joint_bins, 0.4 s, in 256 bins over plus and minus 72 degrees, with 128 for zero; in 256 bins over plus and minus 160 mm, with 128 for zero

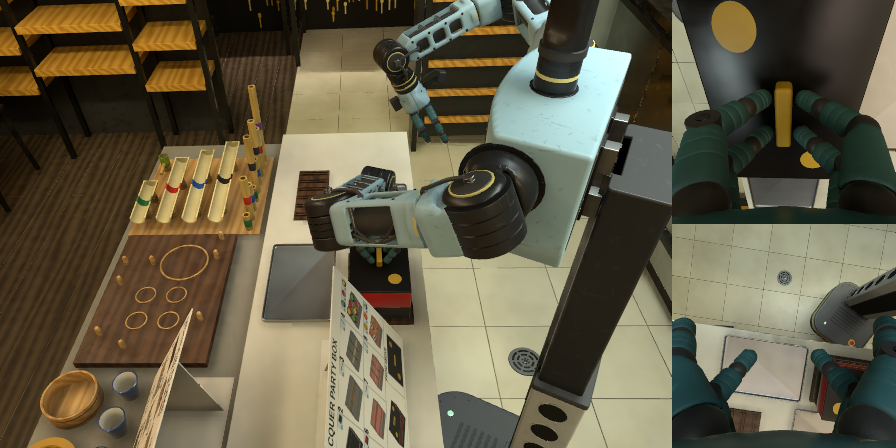R joints 106 60 -123 110 -83 97 100, 359 -331 1143, -38 -28 -88, -60 80 0, 112, tips 18 -79 125, 19 80 124, -19 34 131, -19 -34 132. L joints 65 1 -110 76 -111 66 111, 367 -61 934, -2 -1 -100, 89 46 -2, 19, tips 19 17 130, 19 -18 131, -19 -18 131, -19 17 131. Torso joints 926. Base. Camera -41 781 1898, 39 -62 -68, -87 -49 -5

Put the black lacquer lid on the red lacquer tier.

128 128 128 128 128 128 128 255 128 128 128 128 128 128 128 128 128 128 128 128 139 134 134 145 133 138 134 70 128 128 129 128 128 128 128 128 128 128 127 128 128 128 128 128
